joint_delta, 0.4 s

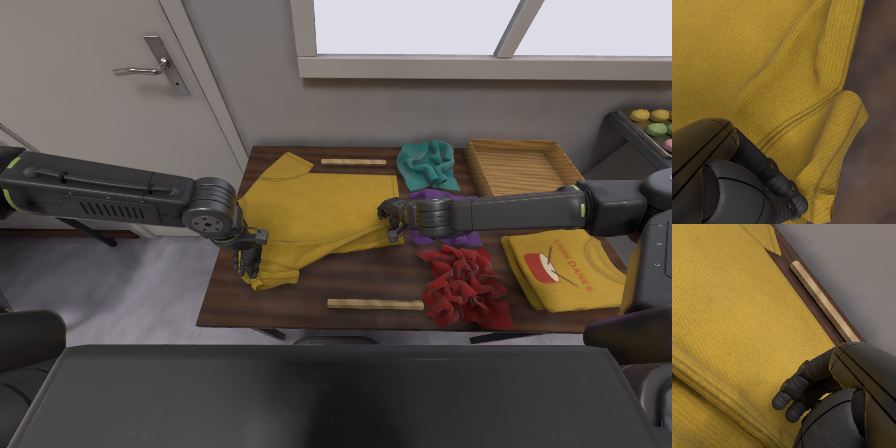R joints 87 52 -120 125 -156 50 -99, 454 -139 784, 4 2 -100, 93 36 5, 34, tips 13 16 104, 18 63 105, 3 63 106, -11 63 102, -23 65 92. L joints 108 55 -130 138 81 -66 74, 290 185 832, -64 7 -77, -76 8 64, 0, tips 11 -40 104, 18 -39 104, 5 -47 108, -11 -38 102, -23 -40 91. Torso joints 655. Base. Head 0 58. Camera 122 0 1310, 53 0 -85, 0 -100 0

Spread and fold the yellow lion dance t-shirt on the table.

R495499500498495499502496t500503500i500498500m500496500r500497500l500497500 L500500500500500500500501t506469480i498517491m499516492r500500500 B500500500 E500500
